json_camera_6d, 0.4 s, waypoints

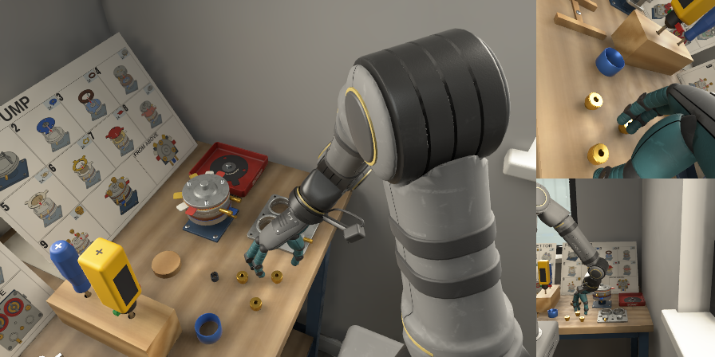R 17 145 698, 4 73 69, -97 20 -16, 48, tips 12 11 105, 20 71 106, 5 71 105. Base. Camera 638, -3 -72 -69
{"arm": {"position": [0.017, 0.145, 0.698], "rotation": [0.252, 0.658, -0.710, -0.967, 0.198, -0.160], "gripper": 0.048, "thumb": [0.012, 0.011, 0.105], "index": [0.020, 0.071, 0.106], "middle": [0.005, 0.071, 0.105]}, "base": [0.000, 0.000, 0.000]}

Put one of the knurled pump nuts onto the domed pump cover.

{"arm": {"position": [0.018, 0.148, 0.702], "rotation": [0.250, 0.661, -0.707, -0.968, 0.197, -0.159], "gripper": 0.027, "thumb": [0.012, 0.021, 0.105], "index": [0.020, 0.058, 0.106], "middle": [0.005, 0.058, 0.105]}, "base": [0.000, 0.000, 0.000]}
